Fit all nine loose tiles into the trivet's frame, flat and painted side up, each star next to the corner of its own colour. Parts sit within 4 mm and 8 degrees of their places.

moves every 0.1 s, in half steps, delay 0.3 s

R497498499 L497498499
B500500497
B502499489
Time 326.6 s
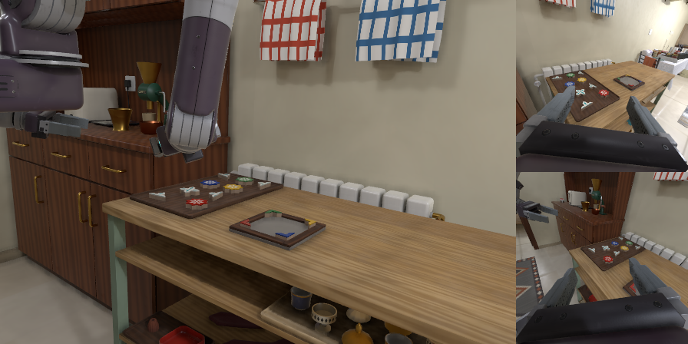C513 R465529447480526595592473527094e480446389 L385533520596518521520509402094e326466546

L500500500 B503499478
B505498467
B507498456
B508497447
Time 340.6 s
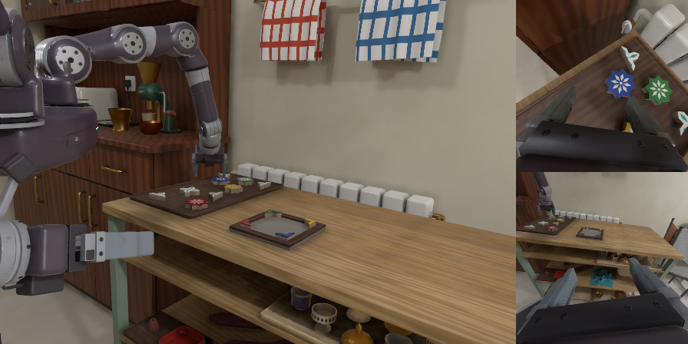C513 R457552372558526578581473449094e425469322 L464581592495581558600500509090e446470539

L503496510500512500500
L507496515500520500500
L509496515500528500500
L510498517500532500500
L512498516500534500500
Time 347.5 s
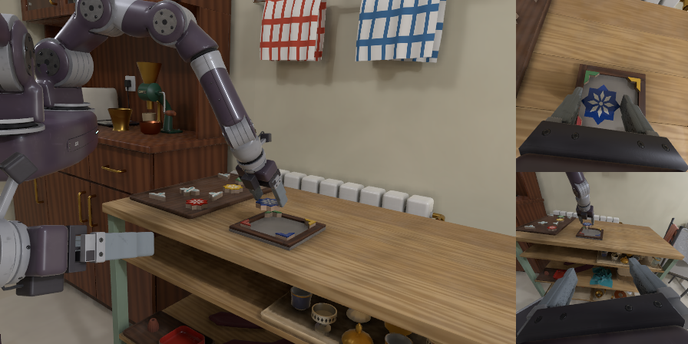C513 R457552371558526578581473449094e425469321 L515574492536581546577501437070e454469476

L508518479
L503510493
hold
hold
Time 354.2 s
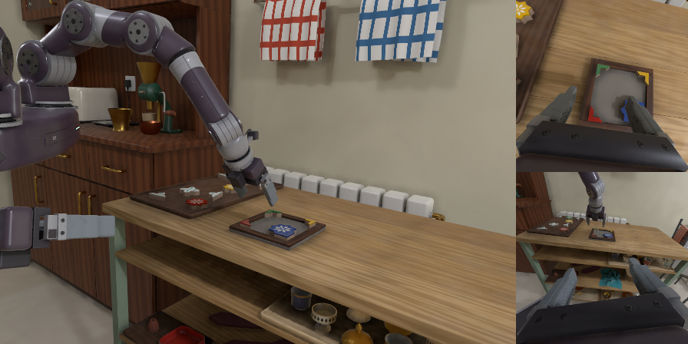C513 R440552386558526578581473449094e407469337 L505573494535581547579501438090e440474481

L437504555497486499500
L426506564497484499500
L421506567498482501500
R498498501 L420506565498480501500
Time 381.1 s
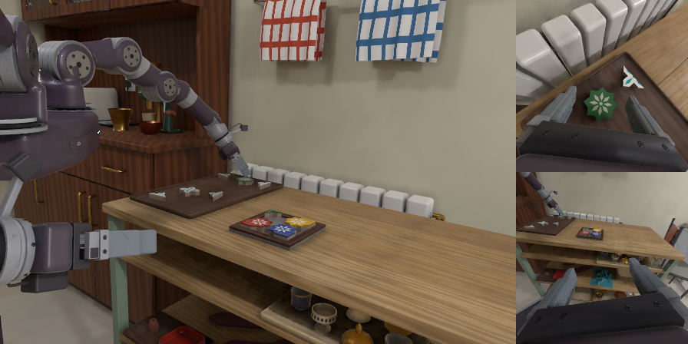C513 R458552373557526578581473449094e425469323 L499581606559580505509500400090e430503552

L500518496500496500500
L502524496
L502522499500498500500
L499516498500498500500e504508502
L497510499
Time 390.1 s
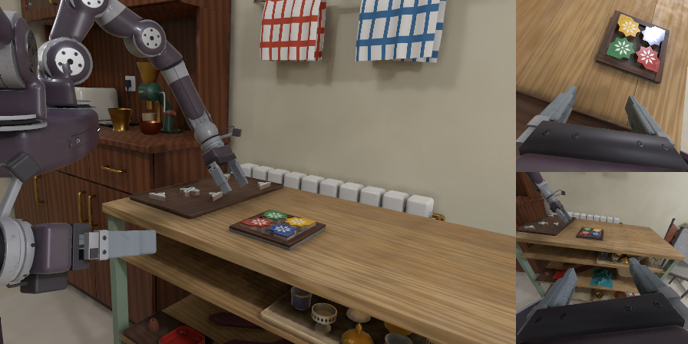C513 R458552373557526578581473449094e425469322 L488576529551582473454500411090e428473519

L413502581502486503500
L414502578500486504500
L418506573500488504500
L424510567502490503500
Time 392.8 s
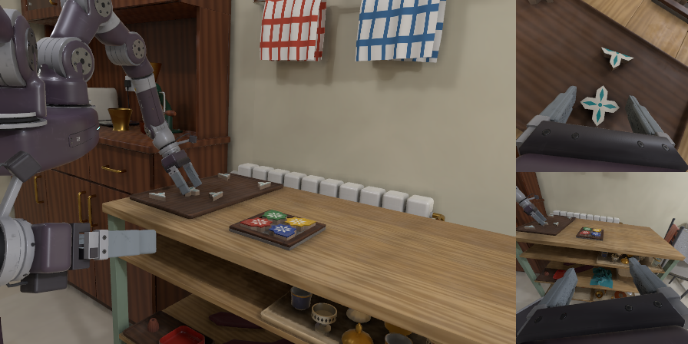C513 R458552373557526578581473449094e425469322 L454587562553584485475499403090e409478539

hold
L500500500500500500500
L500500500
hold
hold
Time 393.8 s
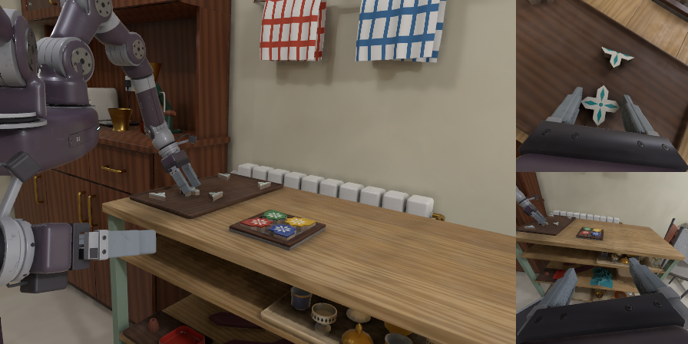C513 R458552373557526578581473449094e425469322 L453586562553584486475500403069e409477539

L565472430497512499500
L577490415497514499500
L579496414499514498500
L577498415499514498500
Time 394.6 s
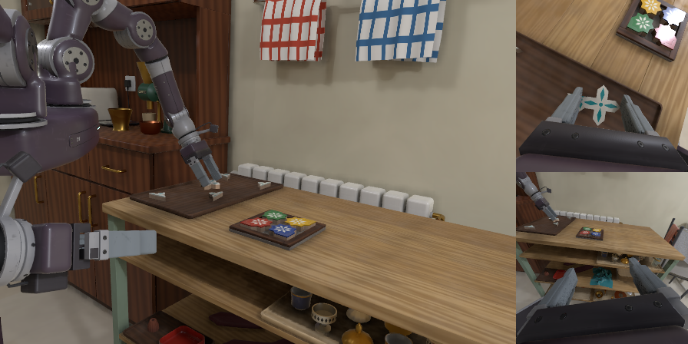C513 R458552373557526578581473449094e425469322 L474575540550584480464500407069e421467526

L576498414497514499500e545512459
Re501500502 L576498414499514498500e545514459
L577496415499514498500
L576498416499514498500
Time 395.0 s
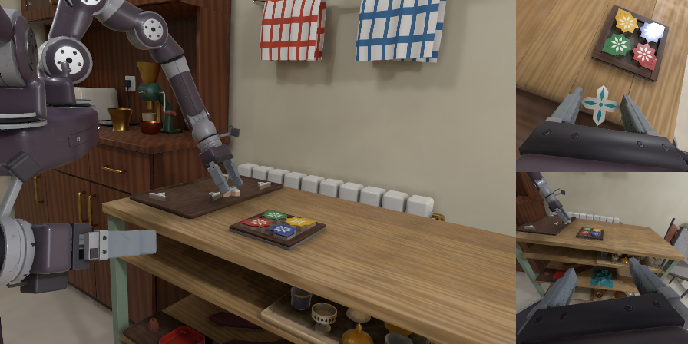C513 R458552373557526578581473449094e425469322 L490575522548584475454500411069e431468517

L576498416499514498500
L572502419499514498500
L566506427499512498500
L549514446
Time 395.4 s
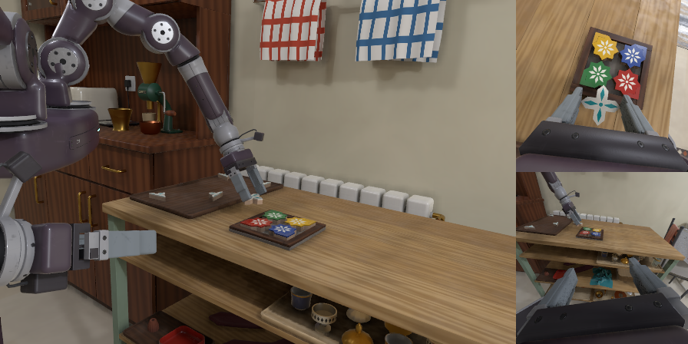C513 R458552373557526578581473449094e425469322 L506576505545584470445499416069e441471509

L534520463499502498500
L517518482
L507510496
hold
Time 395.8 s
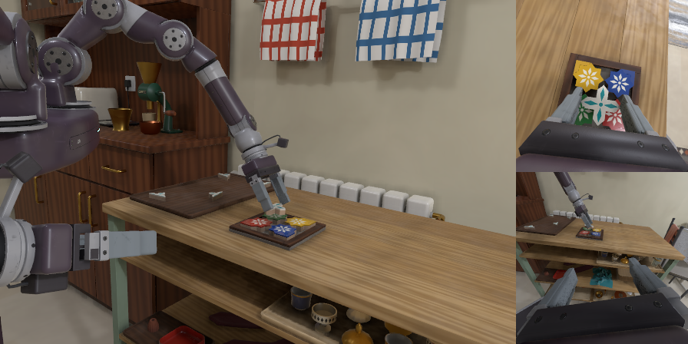C513 R458552373557526578581473449094e425469322 L519578490542584467439499421069e451475501

hold
L498498501
hold
hold
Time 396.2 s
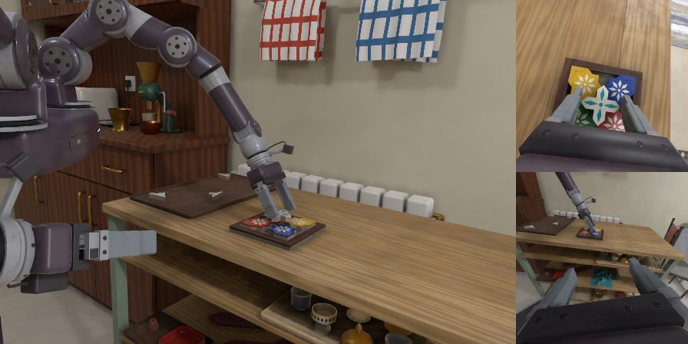C513 R458552373557526578581473449094e425469322 L522581487542584466439499421069e452479500

hold
hold
L497498502
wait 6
L497500502
L498504504
L498506504502502499500
L499506503
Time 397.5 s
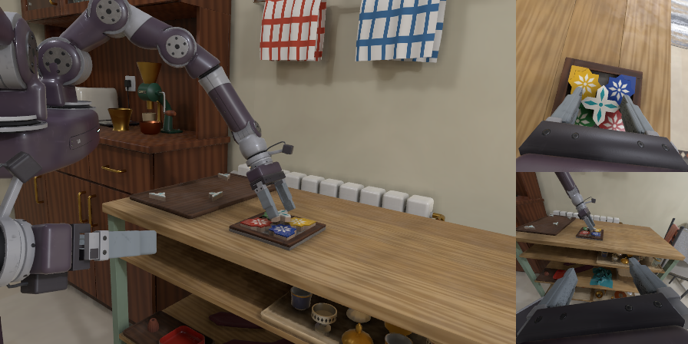C513 R458552373557526578581473449094e425469322 L521581487542584466439499421069e452479500

L498504501
L498504501
L497506502
L497506502
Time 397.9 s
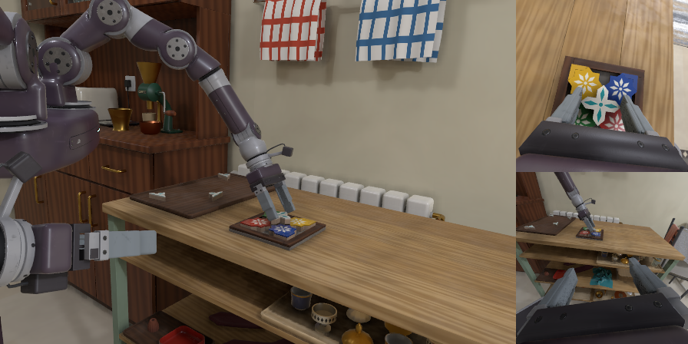C513 R458552373557526578581473449094e425469322 L521582488542584467438500421069e452480500

L498506501
L498504501
L498502501
hold
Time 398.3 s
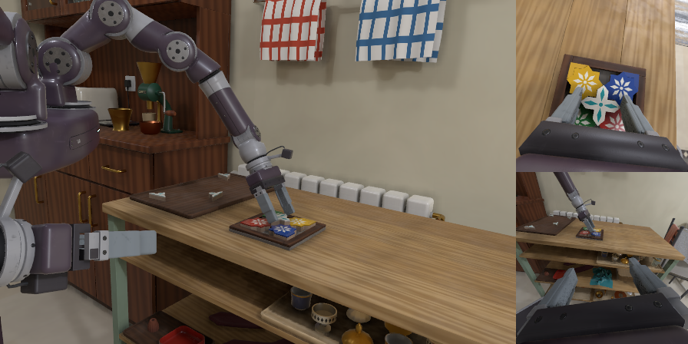C513 R458552373557526578581473449094e425469322 L521584488542584467438500421069e453481500

hold
hold
L498498501500500500519
hold
hold
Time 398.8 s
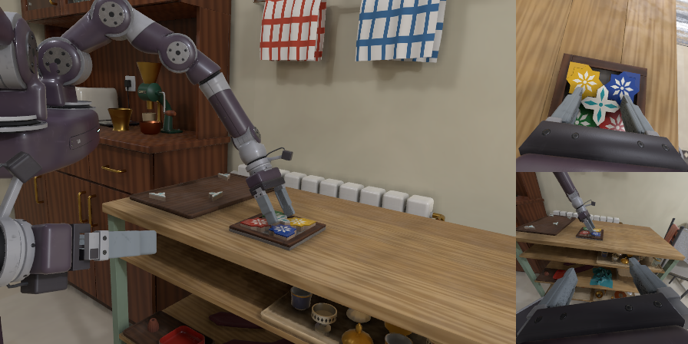C513 R458552373557526578581473449094e425469322 L521585488542584467438500421069e453482500

hold
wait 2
L497484502
L495468508500498500500
L490456530499494498500
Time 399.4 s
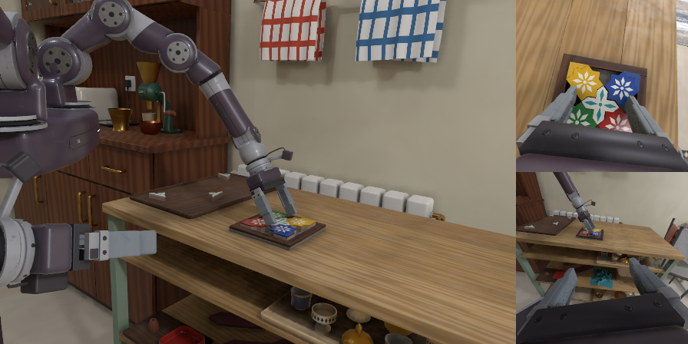C513 R458552373557526578581473449094e425469322 L521584488542584467438500421088e453482500

L479458555497488499500
L473474582498480501500
L467492600500474500500
L465500608500470500500
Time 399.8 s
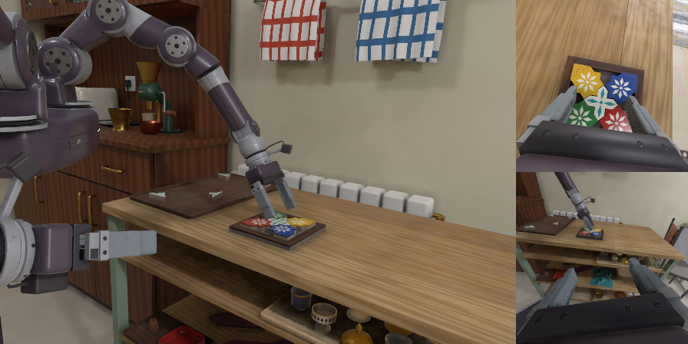C513 R458552373557526578581473449094e425469322 L521579490543584467440500420088e451477501

L463500609500470500500
L463500612500468500500
L464500611501468497500
L463500612502468499500
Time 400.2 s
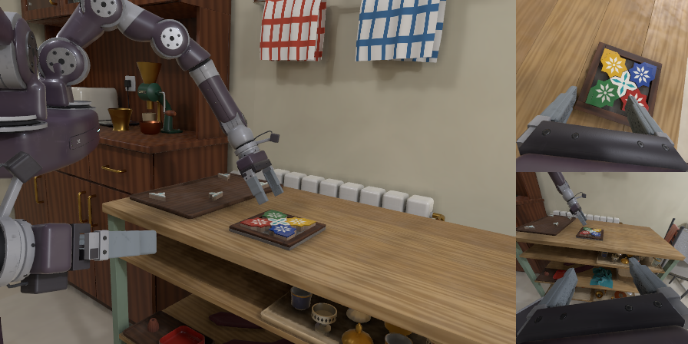C513 R458552373557526578581473449094e425469322 L515576509549584474454499411088e445473510

L462500610500468500500
L463498612500468500500
L463498612502468499500
L463500609502468499500
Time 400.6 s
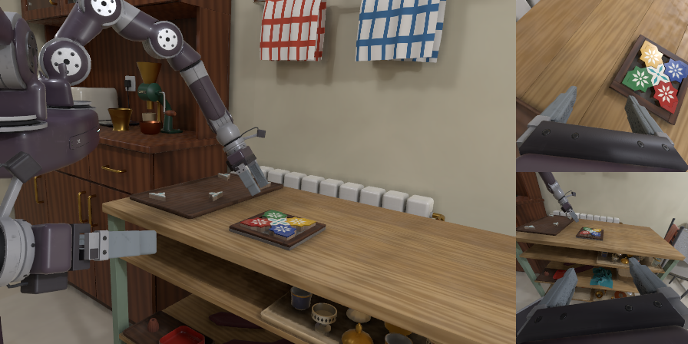C513 R458552373557526578581473449094e425469322 L507576531554583486475500403088e439473519

L462500610502468499500
Re499500498 L462500610502468499500e476514538
L462500610502468499500
L462498610502468499500
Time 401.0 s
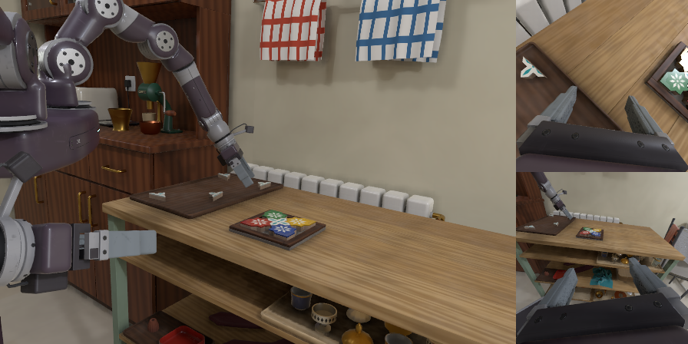C513 R458552373557526578581473449094e425469322 L500576554556583498498499400088e434474528

L460498611502468499500
L460498611502468499500
L460500611502468499500
L462498610502468499500
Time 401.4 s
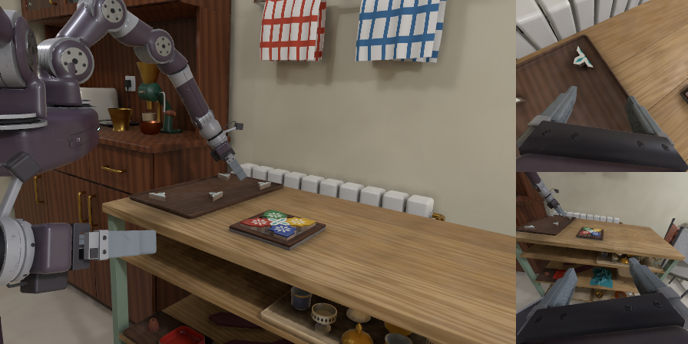C513 R458552373557526578581473449094e425469322 L492576576556582511520499402088e430476536

L461498608502470499500
L461502606502472499500
L465506596502476499500
L473514575502484499500
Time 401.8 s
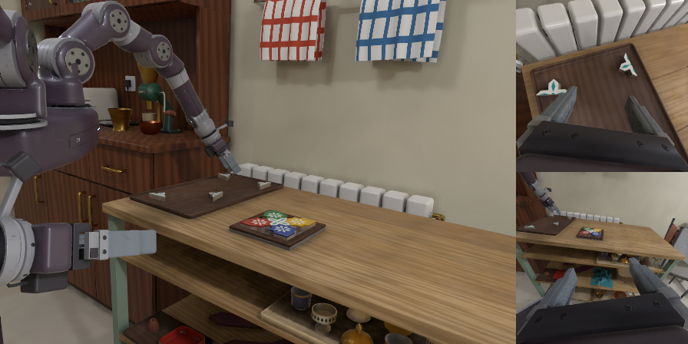C513 R458552373557526578581473449094e425469322 L484576599553582523541499409088e427479546

L480520552
L491518527503498501500
L497508511
L501502502
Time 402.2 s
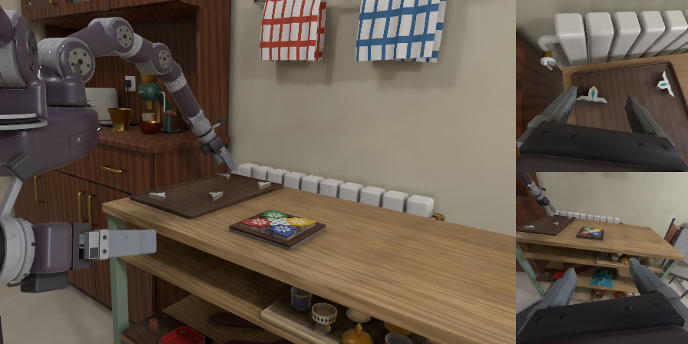C513 R458552373557526578581473449094e425469322 L478578618549582531555499417088e424484555

L499500498
hold
hold
hold
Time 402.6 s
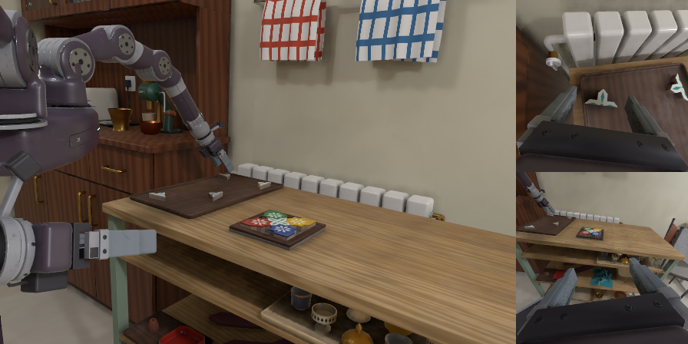C513 R458552373557526578581473449094e425469322 L476581622548581532556500417088e424488557

hold
hold
L499498498
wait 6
L500510496500498500500
L500520496500496500500
L500524496499496498500
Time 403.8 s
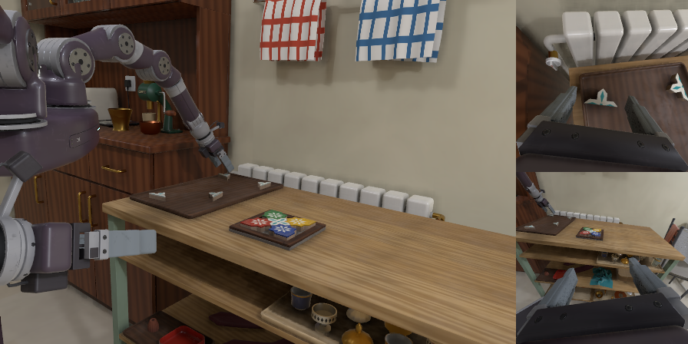C513 R458552373557526578581473449094e425469322 L476581621548581533556500417088e424488557

L499522498499496498500
L499518498
L500512500
hold
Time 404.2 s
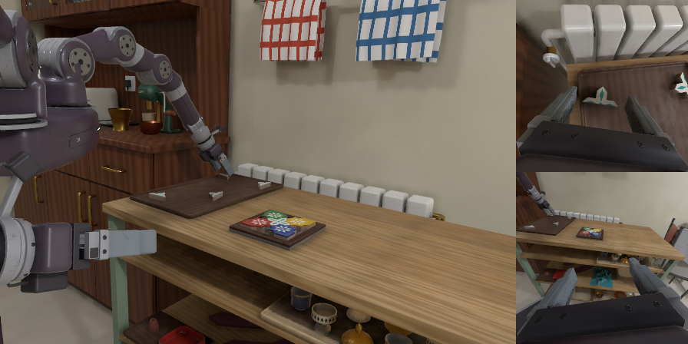C513 R458552373557526578581473449094e425469322 L477585621548581533558499419088e424490556

hold
hold
L497498499502500499469
hold
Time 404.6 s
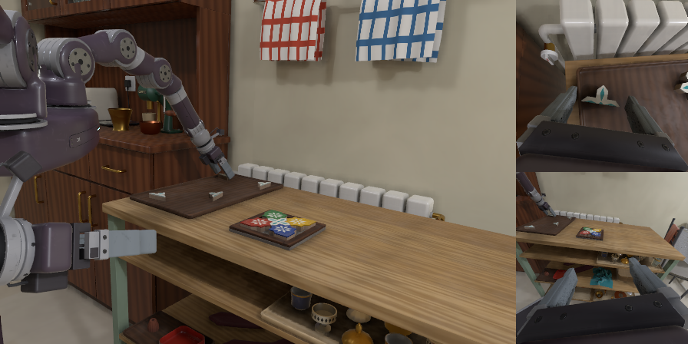C513 R458552373557526578581473449094e425469322 L477587621547581533559499419088e425493556

hold
hold
hold
hold
